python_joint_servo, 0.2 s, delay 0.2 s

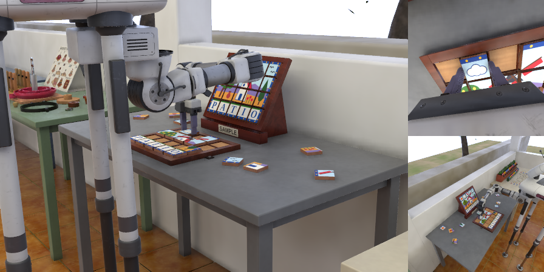R joints -10 95 -97 99 -86 83 94, 508 446 36, 1 0 -100, 25 -97 1, 55. Torso joints 595. Base. Camera -146 -1365 512, 36 90 -25, 93 -37 -3
arm.servo_j([-0.175, 1.665, -1.692, 1.734, -1.507, 1.443, 1.644])
arm.gripper.move(0.055)
torso.move(0.595)
base.move(0.000, 0.000, 0.000)

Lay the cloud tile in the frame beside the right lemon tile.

arm.servo_j([-0.175, 1.661, -1.698, 1.736, -1.512, 1.439, 1.647])
arm.gripper.move(0.070)
